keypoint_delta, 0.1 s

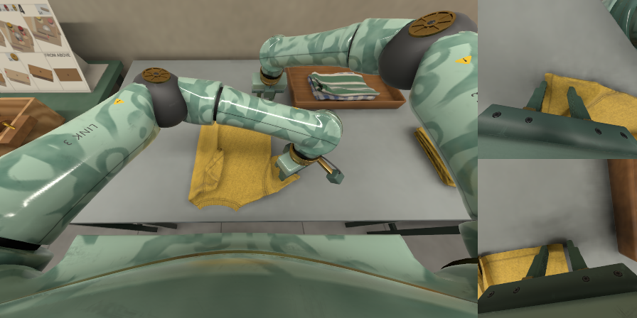R 101 455 495, 1 97 23, 100 -1 -1, 37. L 154 457 184, 1 100 -1, -88 0 -48, 41. Base. Head 0 63. Camera 1271, 0 89 45, 100 0 0

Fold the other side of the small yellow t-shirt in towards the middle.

R500502501505501497493501497 L499502500504501502494501496 B500500500
